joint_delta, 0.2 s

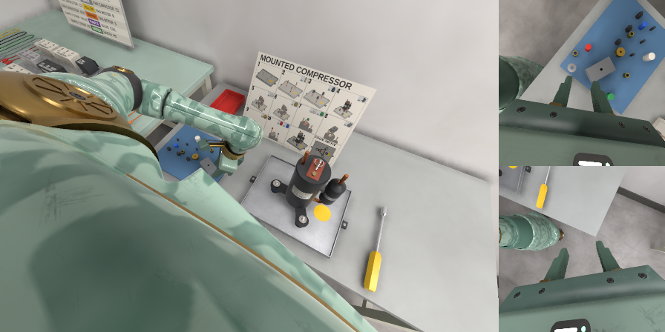R joints 45 106 -54 108 134 -74 150, 340 -499 314, 20 26 -95, 77 -64 -1, 52. L joints 40 60 -75 117 101 -126 54, 256 353 100, -31 35 -88, 75 66 0, 36. Torso joints 404. Base. Head 44 59. Camera 93 47 665, 37 36 -86, 69 -72 0

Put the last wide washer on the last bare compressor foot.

L499515506486529528548500 B500500500 E499500
